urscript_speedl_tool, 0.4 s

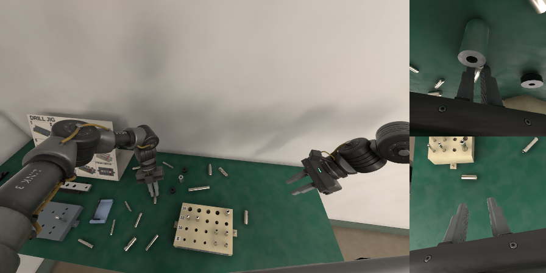R 305 516 245, -58 82 -4, -8 0 100, 30. L -232 709 305, 10 86 -51, 98 0 20, 11. Base. Camera 725, 0 73 68, 100 0 0

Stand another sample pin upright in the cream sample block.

speedl(in_tool([0.000, 0.000, 0.000, 0.00, 0.00, 0.00]), a=5) # right
rq_move(186) # right
speedl(in_tool([-0.112, 0.042, -0.119, -0.06, -0.06, 0.40]), a=5) # left
rq_move(255) # left
set_base([0.000, 0.000, 0.000])
